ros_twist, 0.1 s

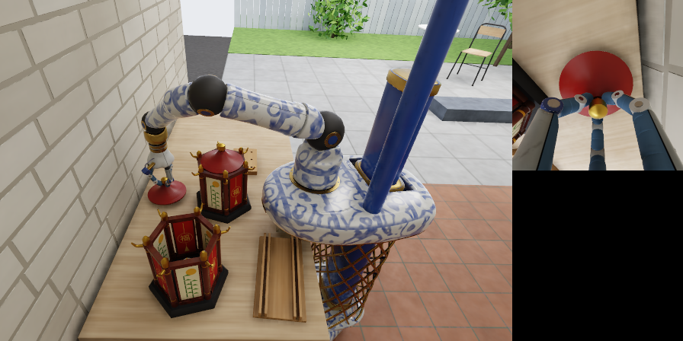R 555 -205 63, 0 -1 -100, 57 -82 1, 16, tips 0 -16 145, 14 8 146, -14 8 146. Base. Camera 387 682 765, -16 -79 -60, -99 16 4

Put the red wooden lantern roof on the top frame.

twist: {linear: {x: 0.001, y: 0.000, z: 0.032}, angular: {x: 0.00, y: 0.00, z: 0.00}}
gripper: {position: 0.001}
thumb: {thumb_x: 0.000, thumb_y: 0.000, thumb_z: 0.000}
index: {index_x: 0.000, index_y: 0.000, index_z: 0.000}
middle: {middle_x: 0.000, middle_y: 0.000, middle_z: 0.000}
cmd_vel: {linear: {x: 0.000, y: 0.000}, angular: {z: 0.00}}
